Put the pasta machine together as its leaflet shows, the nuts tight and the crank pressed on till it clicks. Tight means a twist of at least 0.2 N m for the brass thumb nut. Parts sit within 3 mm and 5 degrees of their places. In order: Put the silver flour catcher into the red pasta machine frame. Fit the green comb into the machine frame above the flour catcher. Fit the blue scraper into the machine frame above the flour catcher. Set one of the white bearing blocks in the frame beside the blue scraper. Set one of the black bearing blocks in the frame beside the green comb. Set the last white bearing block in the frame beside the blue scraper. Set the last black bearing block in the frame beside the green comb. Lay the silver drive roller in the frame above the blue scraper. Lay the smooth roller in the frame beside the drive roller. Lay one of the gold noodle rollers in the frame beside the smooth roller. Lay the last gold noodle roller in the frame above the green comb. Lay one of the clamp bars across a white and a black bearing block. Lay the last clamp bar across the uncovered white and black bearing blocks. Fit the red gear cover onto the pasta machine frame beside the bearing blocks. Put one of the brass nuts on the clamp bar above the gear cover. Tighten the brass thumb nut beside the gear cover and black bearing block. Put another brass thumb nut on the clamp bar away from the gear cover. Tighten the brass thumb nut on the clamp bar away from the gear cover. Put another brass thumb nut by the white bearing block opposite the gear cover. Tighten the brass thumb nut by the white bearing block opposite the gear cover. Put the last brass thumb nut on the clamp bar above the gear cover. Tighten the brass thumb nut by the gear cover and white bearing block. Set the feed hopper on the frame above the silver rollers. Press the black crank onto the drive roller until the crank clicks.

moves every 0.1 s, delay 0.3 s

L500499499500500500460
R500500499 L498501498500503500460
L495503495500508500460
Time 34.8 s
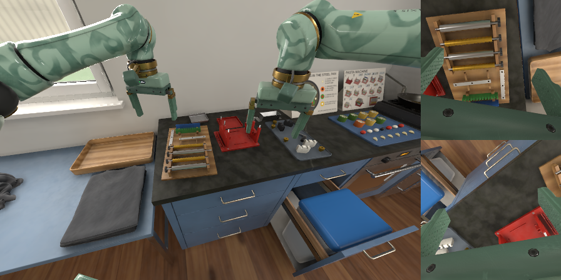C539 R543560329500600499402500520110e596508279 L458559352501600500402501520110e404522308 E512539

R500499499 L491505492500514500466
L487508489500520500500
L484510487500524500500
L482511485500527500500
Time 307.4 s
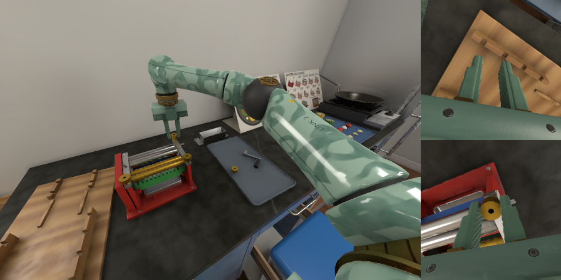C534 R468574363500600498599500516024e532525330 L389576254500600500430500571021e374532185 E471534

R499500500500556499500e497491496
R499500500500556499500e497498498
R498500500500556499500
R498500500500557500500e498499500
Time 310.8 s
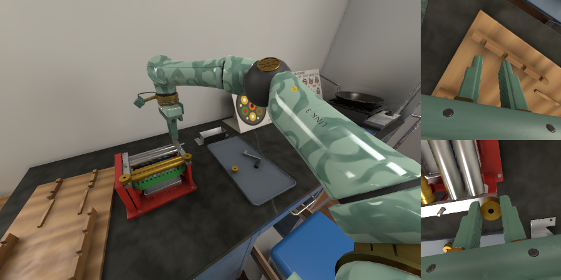C534 R468574362500600498440502580035e531518327 L389576254500600500430500571021e374532185 E471534

R501500500500444501500
R500500500500443501500
R500500499500444501500
R500500499500443500500
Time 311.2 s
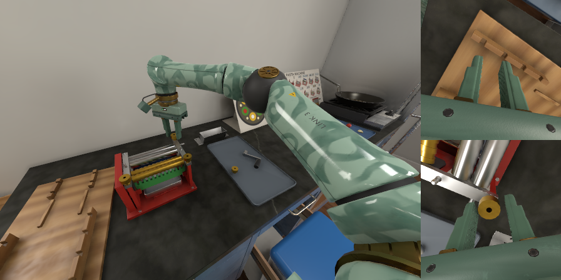C534 R468575363500600498400501508035e531523329 L389576254500600500430500571021e374532185 E471534

R501500499500443500500
R501500499500443500500
R501500500500443501500
R500500500500443501500
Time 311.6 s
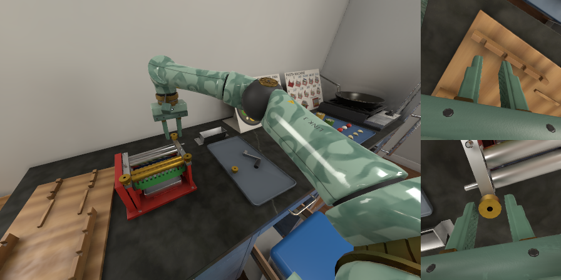C534 R468575362501600498420499440035e531529331 L389576254500600500430500571021e374532185 E471534

R500500500500444501500
R500500499500444500500
R500500499500444500500
R500500499500444501500
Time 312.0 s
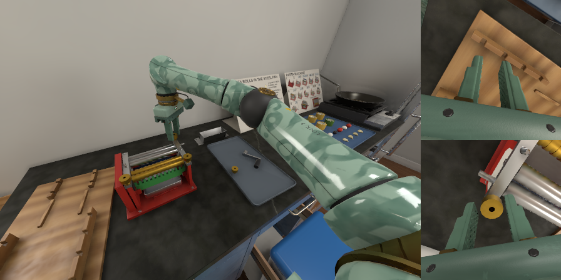C534 R468575363500600498491498400035e531534331 L389576254500600500430500571021e374532185 E471534

R501499499500443501500
R501500500500443501500
R500500500500443501500
R500500499500443501500e498507499
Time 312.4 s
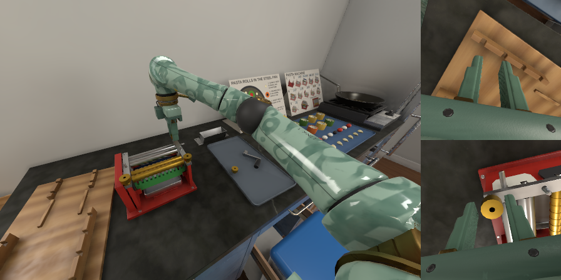C534 R468575362501600498567498426035e529539331 L389576254500600500430500571021e374532185 E471534

R500499499501444501500e500503500
R501499500501444501500e501502500
R500500500500443501500e500500500
R500500499500443501500e500498501
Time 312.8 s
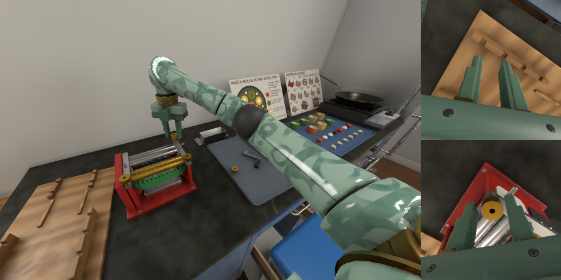C534 R468575362501600498600499499035e528542331 L389576254500600500430500571021e374532185 E471534

R500499499500444501500e501499500
R501498500500444501500e500500500
R501499500500450501500e500500500
R500500500500461501479
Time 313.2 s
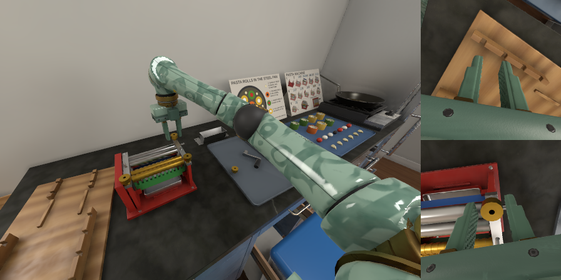C535 R468575362501600498569501573035e528542331 L389576254500600500430500571021e374532185 E471534

R500500500500492500500
R500500499500523499500
R501500500500544499500
R501500500500553499500
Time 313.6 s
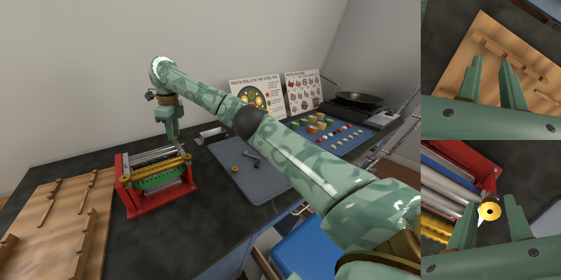C534 R468575362500600498526502597024e528542331 L389576254500600500430500571021e374532185 E471534

R501500500500557499500
R501500499500558499500
R500500499500557499500
R500500499500557499500
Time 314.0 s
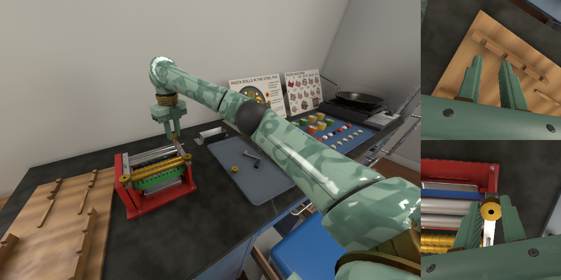C534 R468575363500600498583501556024e530538332 L389576254500600500430500571021e374532185 E471534

R500500499500557499500
R499500499499557498500
R499500499499556499500
R499499499500556499500
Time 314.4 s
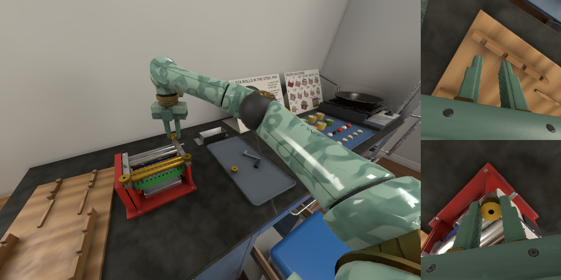C534 R468575363500600499597500477024e531533332 L389576254500600500430500571021e374532185 E471534

R498499499500557499500e500484496
R498499500500557499500
R498499500500557499500
R498499500500554500500
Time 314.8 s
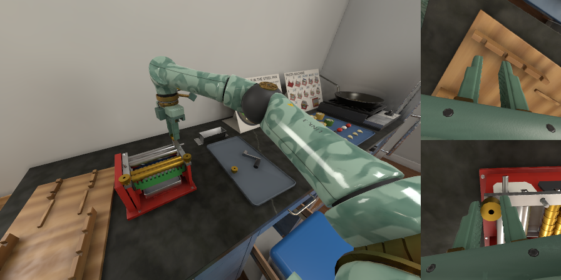C534 R468575362501600498539498408024e532528331 L389576254500600500430500571021e374532185 E471534

R497499501500541500500
R497499501500528500500
R497499501500520500500
R497499502500518500500
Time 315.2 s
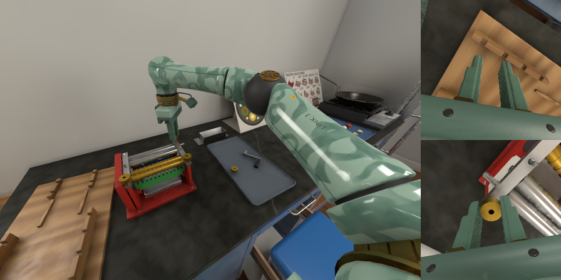C534 R468575362501600498477498403024e531523330 L389576254500600500430500571021e374532185 E471534

R497499502501519500500
R497499502501521501500
R498499502501534501500
R498499502501548500500e500498500
